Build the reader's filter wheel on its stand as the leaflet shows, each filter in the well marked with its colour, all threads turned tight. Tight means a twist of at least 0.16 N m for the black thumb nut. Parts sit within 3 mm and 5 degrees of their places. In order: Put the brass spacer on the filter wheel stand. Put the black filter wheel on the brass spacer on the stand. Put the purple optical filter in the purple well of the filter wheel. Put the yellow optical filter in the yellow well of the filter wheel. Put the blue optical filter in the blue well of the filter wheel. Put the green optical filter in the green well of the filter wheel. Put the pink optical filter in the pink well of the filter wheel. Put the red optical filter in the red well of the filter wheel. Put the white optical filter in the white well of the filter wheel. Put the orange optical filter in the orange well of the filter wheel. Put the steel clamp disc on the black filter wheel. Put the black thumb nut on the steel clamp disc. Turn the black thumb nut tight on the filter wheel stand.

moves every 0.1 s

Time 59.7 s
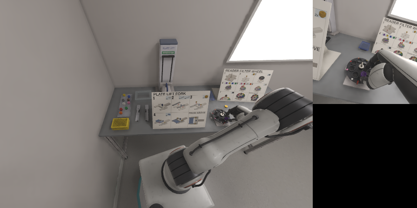C549 R641674366465593508514497599003t520556676i522597677m509563589r486561579l469559572e586555298

R499500499
hold
hold
R500500500
hold
R499500501
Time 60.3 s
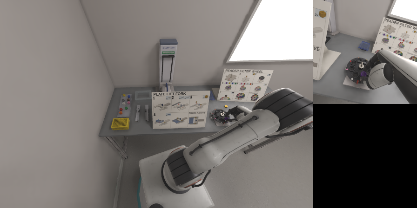C549 R641674365465593508514497599003t520556676i522597677m509563589r486561579l469559572e586556298

hold
hold
R498501500
R498500500
R499500500
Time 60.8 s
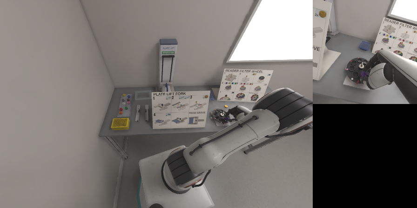C549 R641674366465593508514497599003t519556676i522597677m509563589r486561579l469559572e586555298

hold
hold
R499496500
R499492500
R499491500
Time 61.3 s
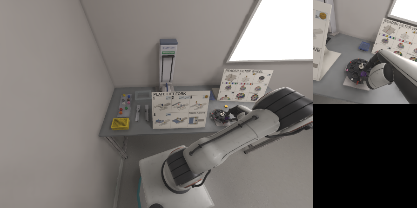C549 R641672365465593508514497599003t519556676i522597677m509563589r486561579l469559572e585555298

R499492500
hold
hold
hold
hold
R499499500499500500500
